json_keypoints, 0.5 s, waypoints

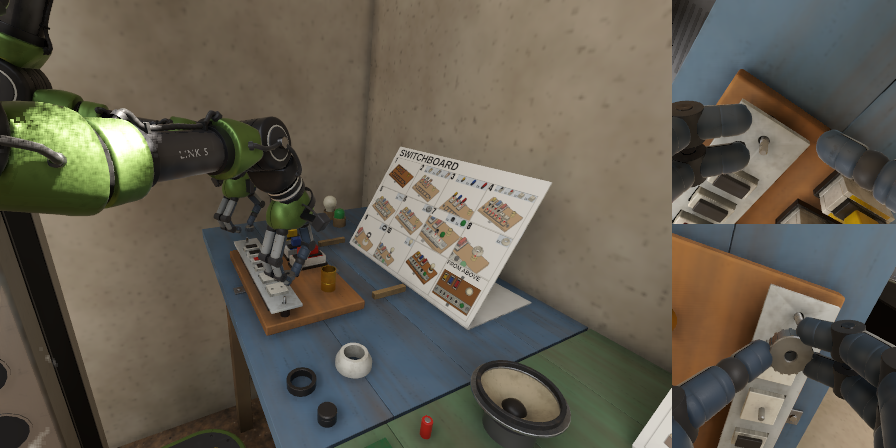R 291 -99 922, -6 -2 -100, -94 -35 6, 14, tips 0 -15 144, 12 16 146, -12 17 146. L 301 207 892, 0 0 -100, 90 45 0, 34, tips 0 26 130, 12 -25 130, -12 -25 131. Base. Camera 73 -599 1226, 49 79 -36, 85 -52 3
{"right": {"points": [298.1, -96.5, 1041.5, 307.2, -93.2, 920.7, 275.6, -104.8, 922.7], "thumb": [0.0, -14.5, 143.6], "index": [11.5, 15.7, 146.1], "middle": [-11.5, 17.0, 146.1]}, "left": {"points": [300.8, 207.1, 1012.1, 325.2, 218.9, 892.1, 277.1, 195.0, 892.0], "thumb": [0.0, 25.8, 129.6], "index": [11.5, -24.6, 130.4], "middle": [-11.5, -25.2, 130.6]}, "base": [0.0, 0.0, 0.000]}

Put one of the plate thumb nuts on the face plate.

{"right": {"points": [290.1, -103.3, 1022.2, 291.9, -103.4, 901.8, 273.2, -110.3, 903.2], "thumb": [0.0, 9.7, 131.5], "index": [11.5, -8.1, 135.1], "middle": [-11.5, -8.0, 134.1]}, "left": {"points": [301.1, 207.2, 1012.0, 325.5, 219.1, 892.0, 277.2, 195.0, 892.0], "thumb": [0.0, 25.9, 129.1], "index": [11.5, -24.9, 130.3], "middle": [-11.5, -25.2, 130.2]}, "base": [0.2, -0.1, 0.000]}
